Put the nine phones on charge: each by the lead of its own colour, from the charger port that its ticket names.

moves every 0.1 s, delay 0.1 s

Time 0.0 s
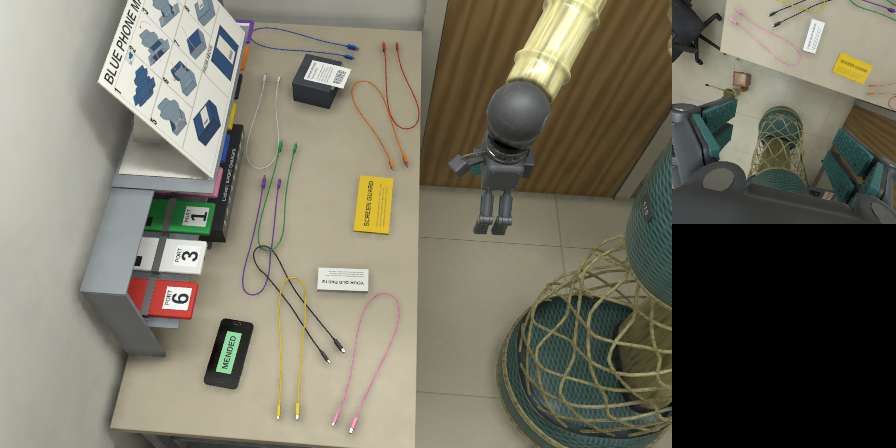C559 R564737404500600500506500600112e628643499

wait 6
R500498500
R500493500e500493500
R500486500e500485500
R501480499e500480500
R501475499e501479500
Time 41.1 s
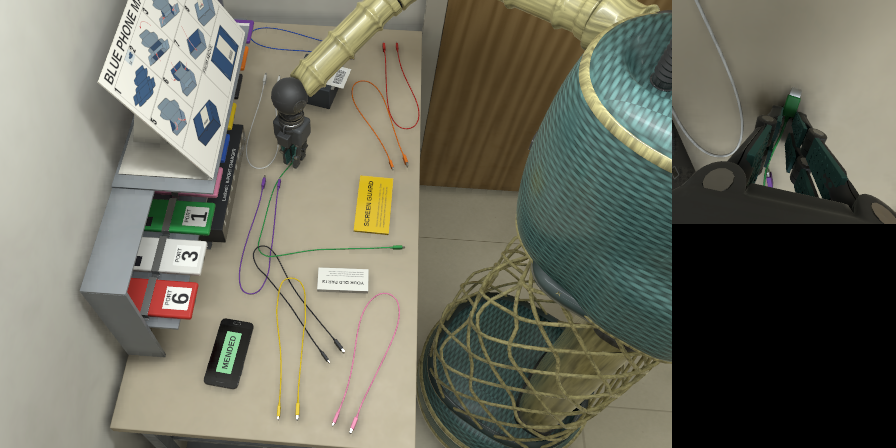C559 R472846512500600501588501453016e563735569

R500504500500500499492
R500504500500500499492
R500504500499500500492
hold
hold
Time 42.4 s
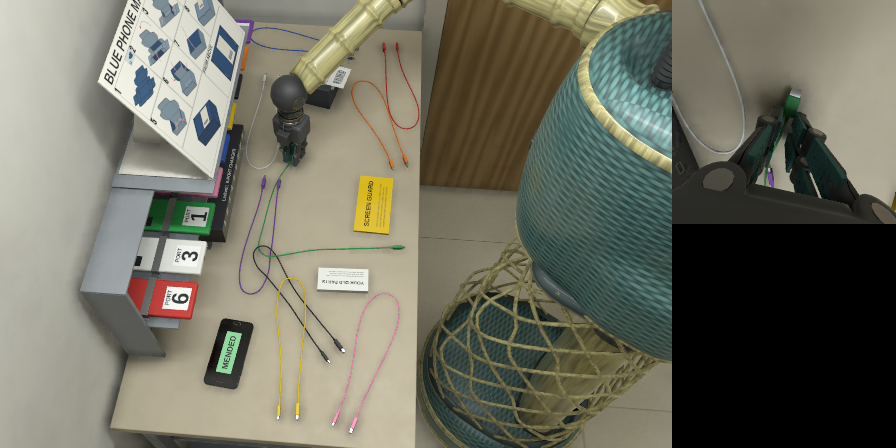C559 R472843512500600501588500452015e564734570

R500490500
hold
R500498500
hold
hold
B500500501
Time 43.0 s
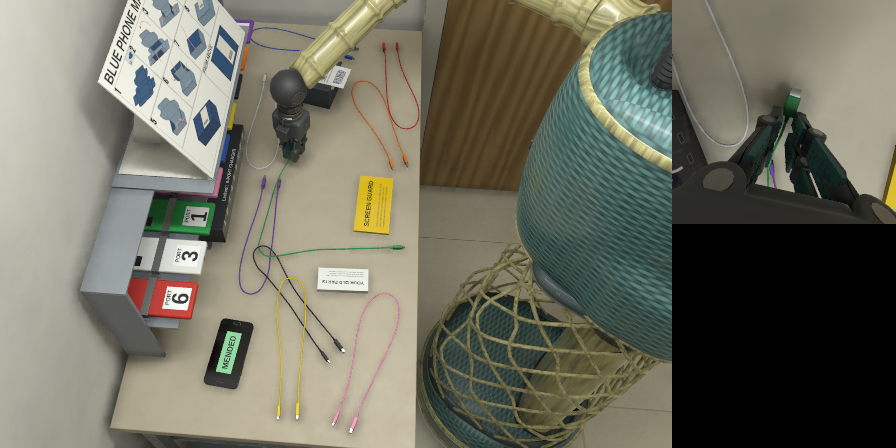C559 R472840512500600501588500452015e564731570

B500500511
B500500528
R499500498 B500500542
R498500497501499499500 B500500545
R499500498 B500500535
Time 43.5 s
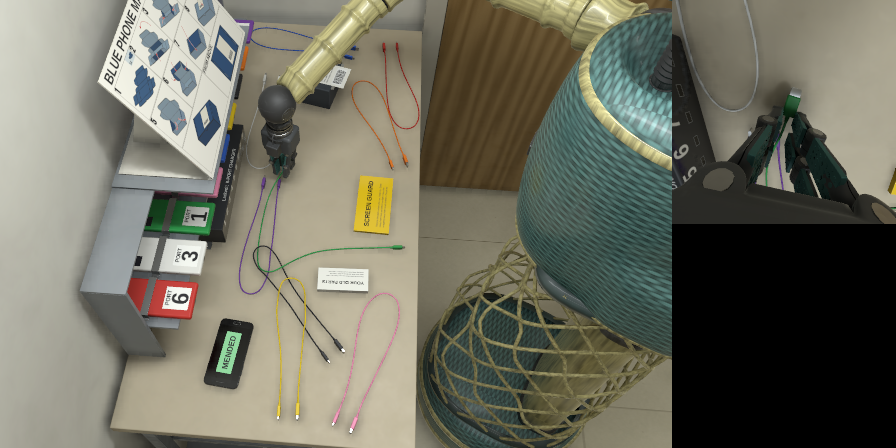C559 R464840496500600501592500461015e553732565

B500500518
R502499503
hold
hold
hold
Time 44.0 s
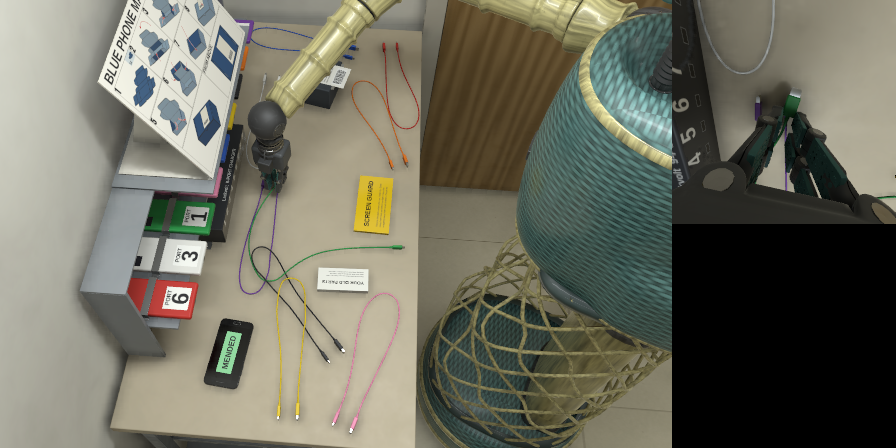C559 R461839488501600501594500466015e544731558

hold
hold
hold
hold
hold
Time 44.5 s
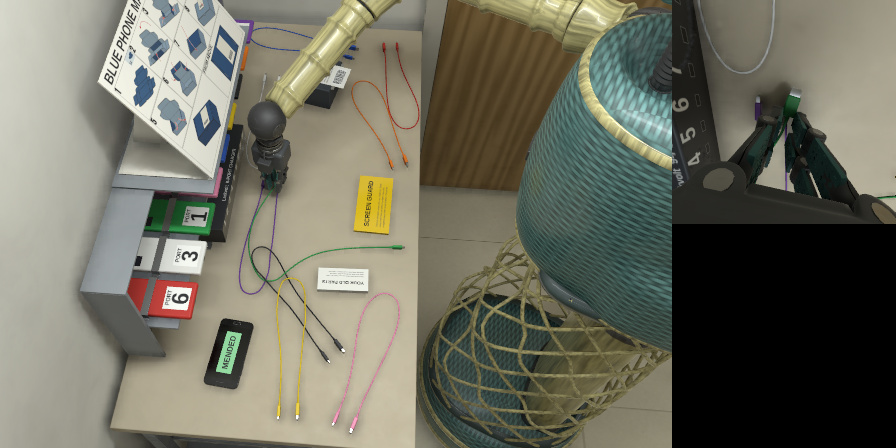C559 R461840488501600501594500466015e544731558

R501497498500496500500
R502494495500491500500
R503491490500485500500
R504490485501478500500
R505491480501472500500
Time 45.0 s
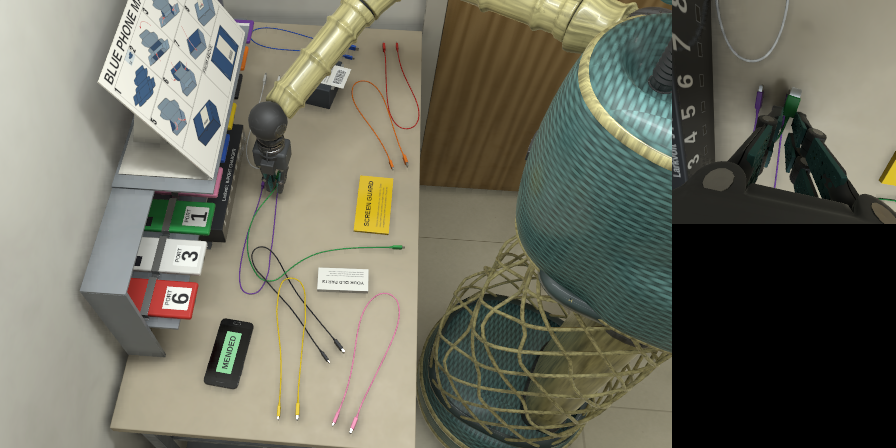C559 R462837485500600501599500483015e544730558

R506494476501468500500
R505497475501467500500
R505499475500467500500
R505500475500467500500
R505500476501466500500
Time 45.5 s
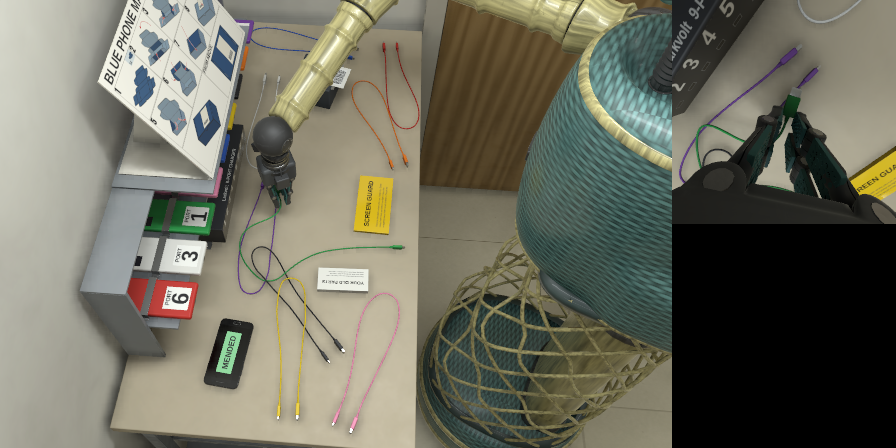C559 R465835472499600502590500543015e540727553

R504499478501466500500e493502489
R504500478500467501500
R503500479500467501500
R502500480500467501500
R498501482500469500500
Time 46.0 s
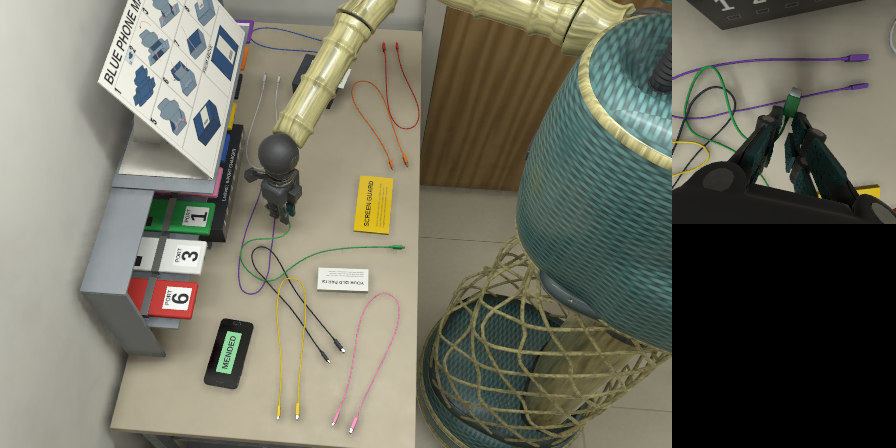C559 R467834460496600502547500588015e536727547

R494504487500473500500
R487507497500480500500
R480510506500486501500
R475511511500493501500
R473511513
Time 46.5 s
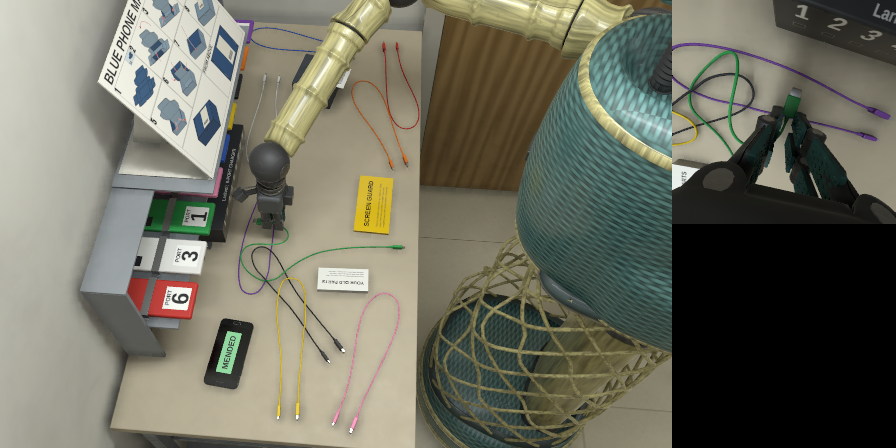C559 R460838458496600500509500600015e533729541

R477508510
R483503505
R491500502
R496500500
hold
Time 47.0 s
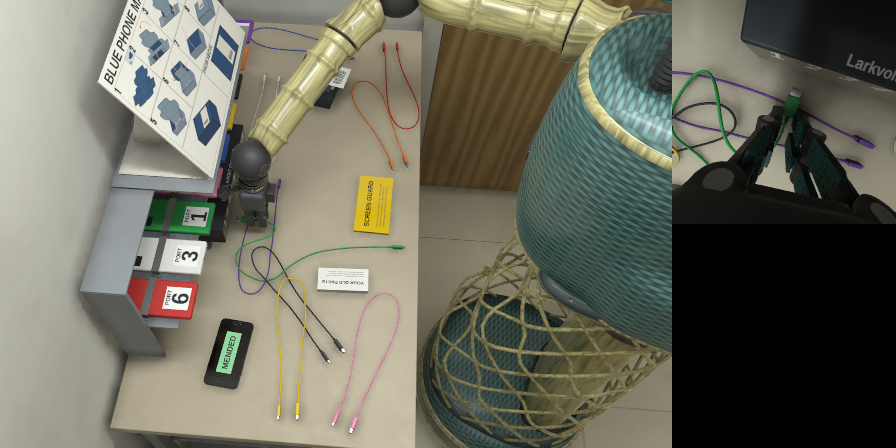C559 R451841462496600501509500600015e532733538

R500500500500499500500
hold
R500499500500500500500
hold
R500500500
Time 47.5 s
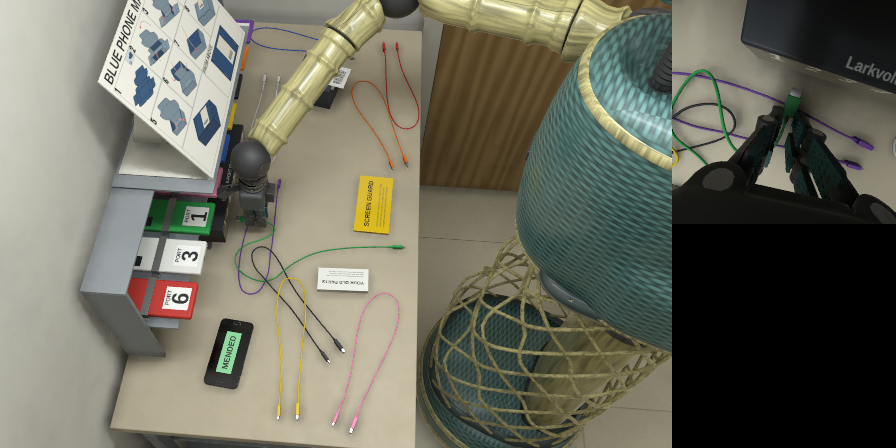C559 R450841462495600500508500600015e532734538

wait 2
R499500497
R498499494
R495499489500500499500
R493499485
R493500486500500499500
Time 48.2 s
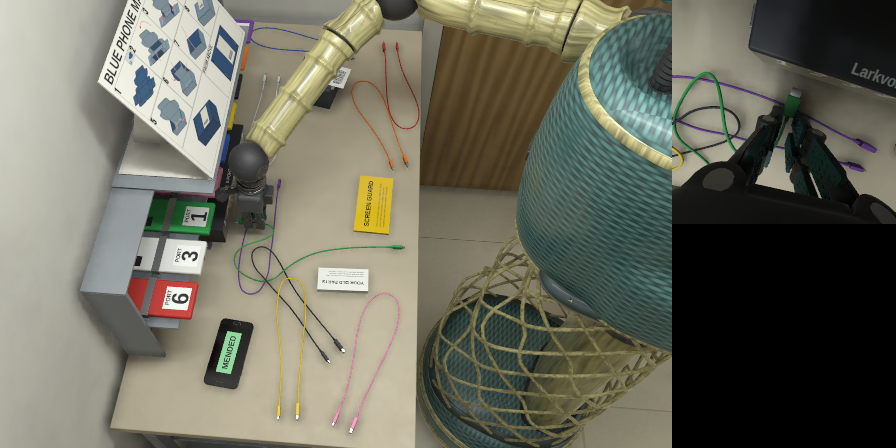C559 R449841459496600500508500600015e530734535

R493500491
R494500495
R496499498
R498499500
hold
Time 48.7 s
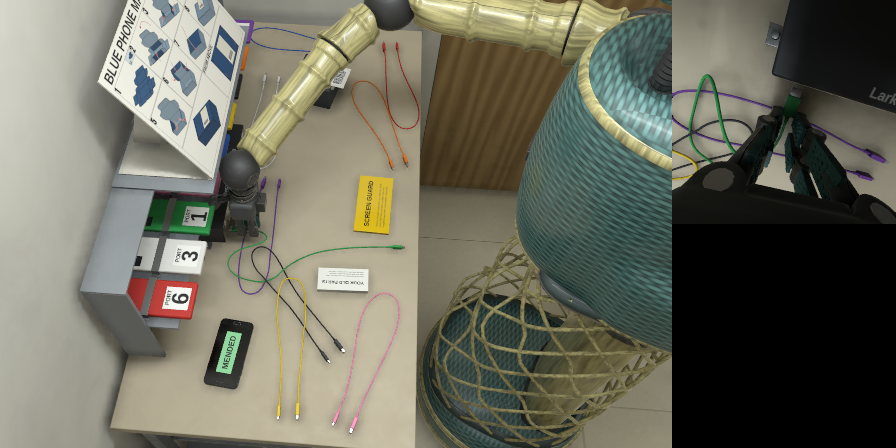C559 R446841455497600500508500600015e528735530

hold
R499500500
R497500500
R496500500
R495500500
R494500500
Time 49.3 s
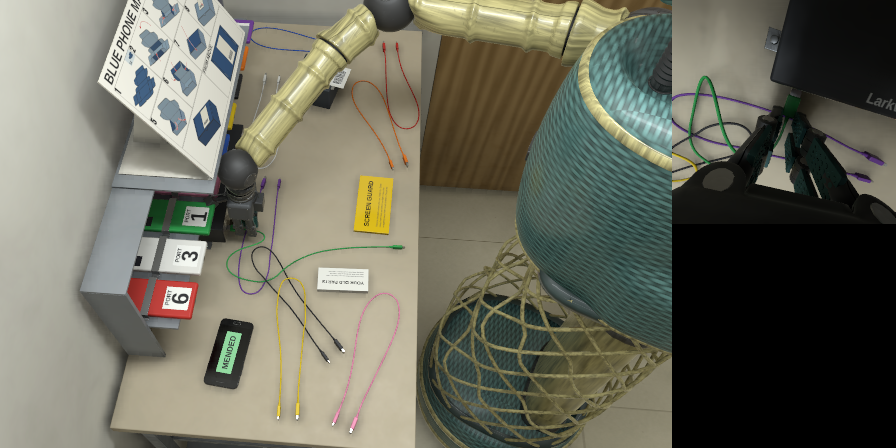C559 R444841455497600500508500600015e528736529

R494500501500500501500
R495500501500500503500
R495500501500500504500
R494499501500500505500
R494499501501500505500
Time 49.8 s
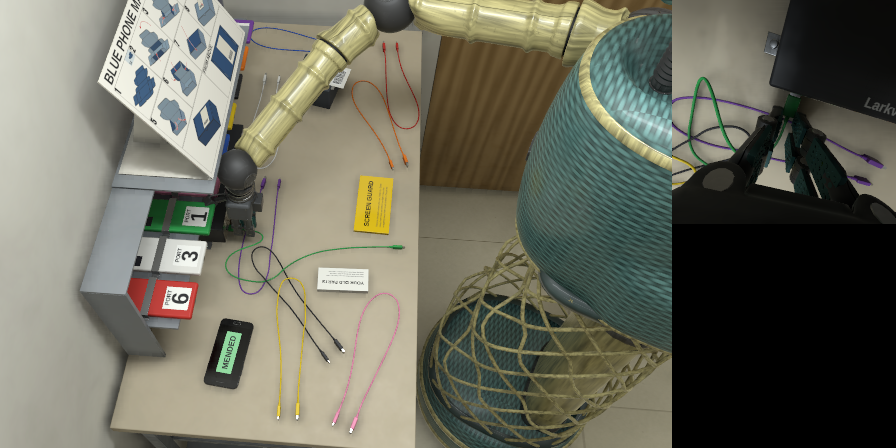C559 R444841455495600500508500600015e528736529

R494498501501500505500
hold
R493497501
hold
hold
